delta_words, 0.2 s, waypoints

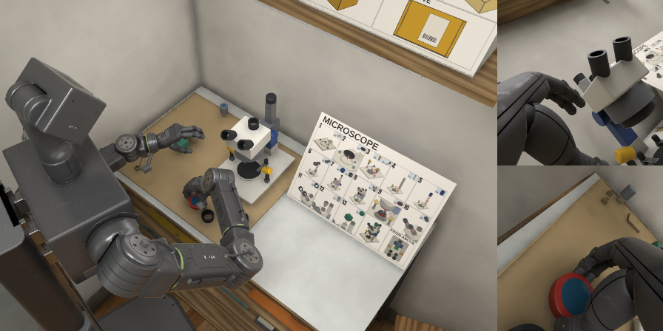R -169 1261 863, 0 100 -1, -78 1 62, 46, tips 13 10 104, 20 68 105, 5 69 105, -8 33 53, -18 33 48. L -170 1123 985, 79 57 20, -56 82 -15, 61, tips 12 -2 104, 20 -76 105, 5 -76 105, -8 -34 55, -18 -32 50. Base. Camera 1278, 0 78 62, 100 0 0

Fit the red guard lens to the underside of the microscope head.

R up 5 close 15t501516498i499491499m500491498r500500499l500500498 Lt500500500i500500500m500500500r500500500l500500500 B500500500
